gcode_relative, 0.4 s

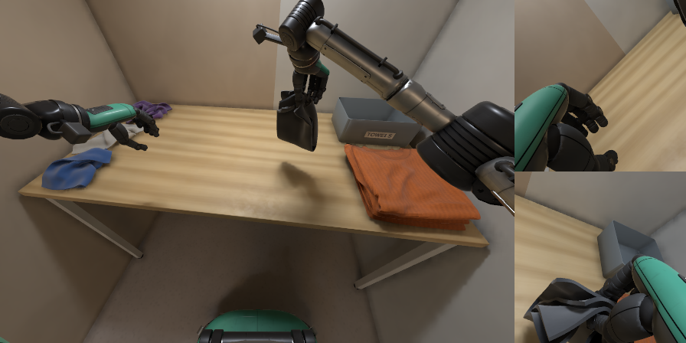R 643 -130 274, 5 -3 -100, 82 -56 6, 6, tips 13 32 125, 21 52 126, 4 54 125, -12 49 120, -28 49 110. L 521 294 226, 32 -14 -94, -85 40 -35, 31, tips 15 -24 124, 21 -69 125, 4 -69 125, -13 -70 122, -28 -72 109. Base. Head 0 39. Camera 138 0 498, 69 0 -72, 0 -100 0

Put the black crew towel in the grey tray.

T1 G91 G1 X0.4 Y0.1 Z0.3 A-0.1 B-0.2 C0.1 S0.0
T2 G91 G1 X0.0 Y0.0 Z0.0 A0.0 B0.0 C0.0 S30.7
M100 (base) 66.7 -61.7 5.7
